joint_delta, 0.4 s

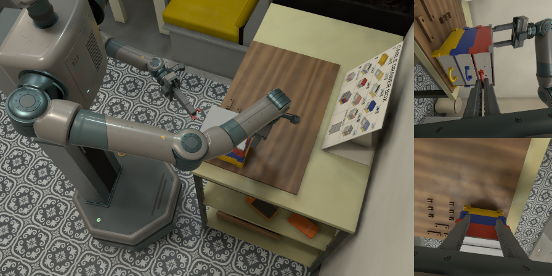R joints 74 1 -89 53 87 -86 62, 662 39 149, -20 3 -98, -19 -98 0, 60. L joints -32 18 -8 122 -87 27 10, 399 113 140, 73 -68 -11, 12 -2 99, 6. Torso joints 866. Base. Camera 683 -700 1439, -14 47 -87, 98 20 -4

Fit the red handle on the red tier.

R500499500499500500500500 L529429503443600538319494 B500500500
